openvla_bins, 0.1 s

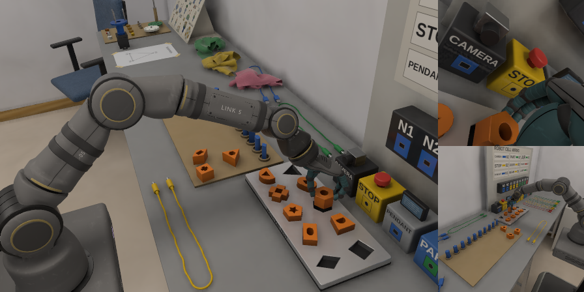R 238 106 836, 7 83 55, 98 3 -18, 34, tips 13 14 104, 20 62 105, 6 61 105. Base. Camera 635, -7 -82 -56

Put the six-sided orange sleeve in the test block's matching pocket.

128 129 129 128 128 128 62 128 128 128 128 128 128 128 128 128 128 128 128
